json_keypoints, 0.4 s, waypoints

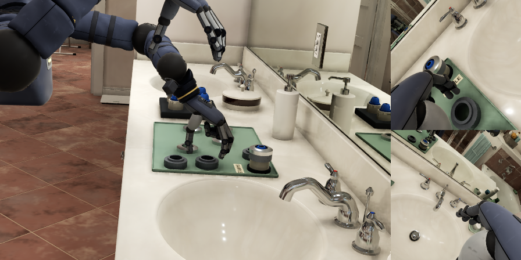R 391 -420 335, 0 0 -100, 98 -20 0, 96, tips 15 -12 123, 21 106 124, 4 106 125, -13 107 122, -28 104 102. L 512 -153 45, 0 0 -100, -94 35 0, 64, tips 15 -7 125, 24 -86 125, 7 -86 126, -10 -41 66, -21 -39 60. Base. Camera 202 -1426 497, 21 93 -29, 98 -19 8
{"right": {"points": [391.3, -420.1, 455.1, 334.0, -408.5, 335.4, 447.7, -431.4, 334.9], "thumb": [15.0, -12.0, 123.1], "index": [21.1, 105.7, 124.2], "middle": [4.0, 106.3, 125.3], "ring": [-12.5, 106.7, 121.6], "little": [-28.1, 104.4, 102.2]}, "left": {"points": [513.0, -153.5, 165.1, 473.0, -138.6, 45.3, 551.9, -168.3, 44.9], "thumb": [15.2, -7.0, 124.7], "index": [23.7, -86.3, 125.5], "middle": [6.5, -86.4, 125.7], "ring": [-9.8, -40.5, 65.8], "little": [-21.1, -38.7, 60.0]}, "base": [0.0, 0.0, 0.000]}

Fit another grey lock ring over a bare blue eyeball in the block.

{"right": {"points": [391.2, -419.9, 455.1, 333.8, -408.4, 335.4, 447.6, -431.2, 334.9]}, "left": {"points": [517.1, -152.5, 160.1, 477.2, -137.7, 40.3, 555.8, -167.4, 39.9], "thumb": [15.7, -6.6, 124.7], "index": [23.6, -85.7, 125.5], "middle": [5.6, -86.8, 125.7], "ring": [-9.8, -40.6, 65.5], "little": [-21.2, -39.2, 59.6]}, "base": [-0.1, 0.0, 0.000]}
